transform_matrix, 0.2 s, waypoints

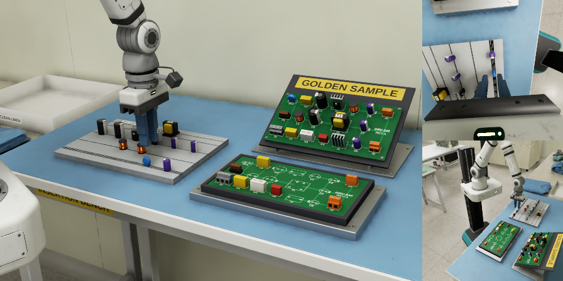R 476 113 83, 0 0 -100, -91 -41 0, 20. Base. Camera -53 -915 553, 51 76 -39, 82 -57 -5
matrix: 0.409 -0.912 -0.002 0.476 -0.912 -0.409 0.000 0.113 0.000 0.002 -1.000 0.083; gripper: 0.020
base: 0.000 0.000 0.000

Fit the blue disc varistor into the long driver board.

matrix: 0.409 -0.913 -0.010 0.470 -0.913 -0.409 -0.002 0.120 -0.003 0.009 -1.000 0.071
